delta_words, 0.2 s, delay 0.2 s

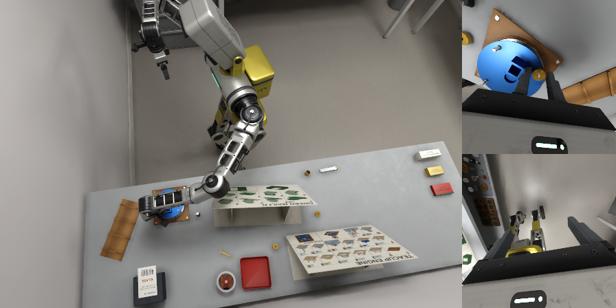R -292 999 808, 0 100 0, -40 0 92, 110. L -309 1262 198, 1 100 1, -86 1 -51, 31. Base. Camera 1329, 1 93 36, 100 -2 0

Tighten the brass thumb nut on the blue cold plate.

R right 0 tipaway 0 L ccw 27 B500500500
